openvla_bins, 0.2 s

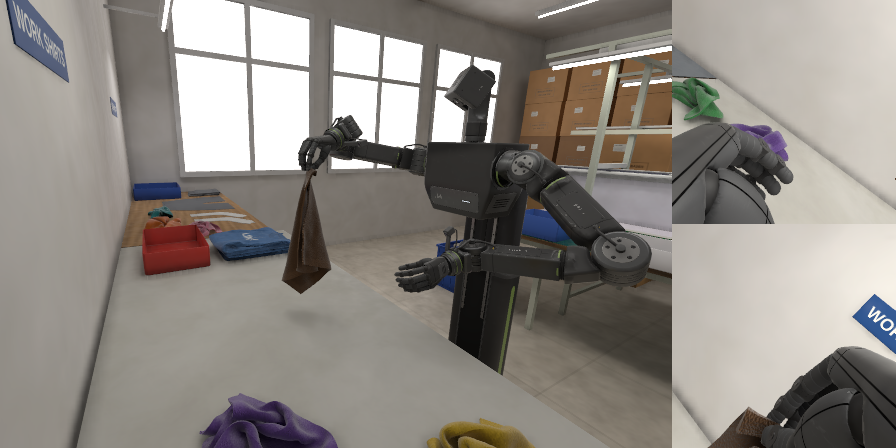R -68 -147 859, -35 92 -17, -54 -34 -77, 0, tips 15 37 103, 17 49 106, 3 47 105, -10 41 103, -24 43 92. L 167 123 832, -92 17 35, 31 -22 92, 44, tips 13 -11 104, 18 -68 105, 3 -68 105, -11 -68 102, -23 -69 92. Base. Camera 514, 3 -97 -24

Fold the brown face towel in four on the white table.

132 129 127 128 106 123 0 128 128 128 128 128 128 128 128 128 128 128 128 128 128 128 126 126 127 127 130 127 135 128 127 128 128 128 128 128 129 128 128 128 128 128 128 128 128 128 128
